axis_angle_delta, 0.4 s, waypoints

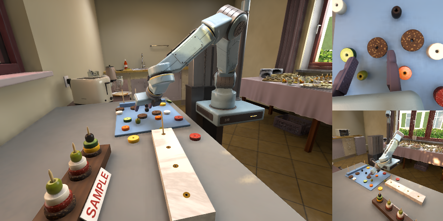R 235 -495 67, -64 -19 -75, -30 95 1, 54. Camera 903 -577 269, -92 22 -32, 24 97 -4

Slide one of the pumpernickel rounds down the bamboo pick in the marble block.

position: -2.1 -1.1 -4.0; rotation: -0.23 0.03 0.97 2.3
